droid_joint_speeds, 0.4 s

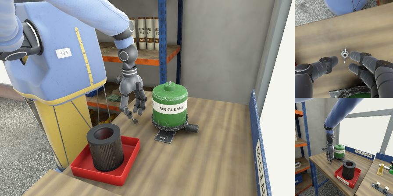R joints 120 16 -117 130 -58 11 110, 531 11 58, 0 0 -100, 0 100 0, 24, tips 0 -24 176, 15 23 178, -15 23 178. Torso joints 567. Base. Camera 1050 -496 505, -58 67 -46, 77 63 -5

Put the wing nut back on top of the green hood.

[-0.02, -0.01, -0.01, -0.01, 0.00, -0.02, -0.01, 0.84, 0.000, 0.000, 0.000, 0.000, 0.000, 0.000, 0.000, 0.000, 0.000, -0.001, 0.000, 0.000, 0.000]
